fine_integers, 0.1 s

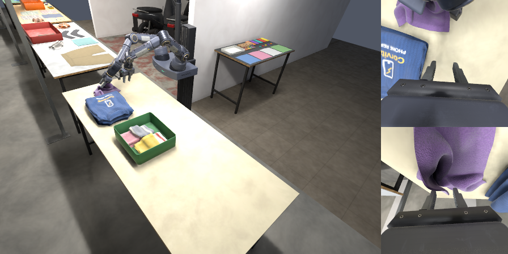R 754 -57 73, 62 -27 -74, 21 96 -18, 42. L 587 126 155, 12 -22 -97, -97 -23 -7, 42. Base. Camera 1211 1706 1045, -51 -57 -64, -78 62 8
75375,-5681,7294,1851,24190,-3133,4177,58730,12600,15519,23598,-18906,3502,4216,0,0,0

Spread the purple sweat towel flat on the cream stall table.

76160,-6185,6333,1804,24135,-3108,4477,58738,12566,15515,23597,-18907,3499,4216,-4,-5,0
